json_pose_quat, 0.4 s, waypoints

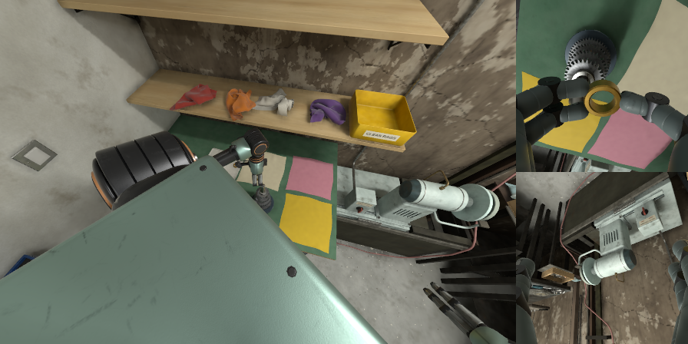R 418 -328 1162, 57 1 -82, 0 100 1, 126, tips 0 -75 146, 12 74 147, -12 74 147. L 356 354 1020, 0 -1 -100, 60 80 -1, 25, tips 0 23 130, 12 -19 130, -12 -19 130. Base. Head 49 57. Camera 98 52 1691, 36 41 -84, 75 -66 0
{"right": {"position": [0.418, -0.328, 1.162], "rotation": [0.296, 0.001, 0.955, 0.005], "gripper": 0.126, "thumb": [0.000, -0.075, 0.146], "index": [0.012, 0.074, 0.147], "middle": [-0.012, 0.074, 0.147]}, "left": {"position": [0.356, 0.354, 1.020], "rotation": [0.002, 0.318, 0.948, -0.004], "gripper": 0.025, "thumb": [0.000, 0.023, 0.130], "index": [0.012, -0.019, 0.130], "middle": [-0.012, -0.019, 0.130]}, "base": [0.000, 0.000, 0.000], "head": [0.848, 1.001]}

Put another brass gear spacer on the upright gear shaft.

{"left": {"position": [0.360, 0.315, 1.016], "rotation": [0.001, 0.385, 0.923, -0.003], "gripper": 0.009, "thumb": [0.000, 0.018, 0.129], "index": [0.012, -0.014, 0.128], "middle": [-0.012, -0.014, 0.128]}, "head": [0.847, 1.001]}
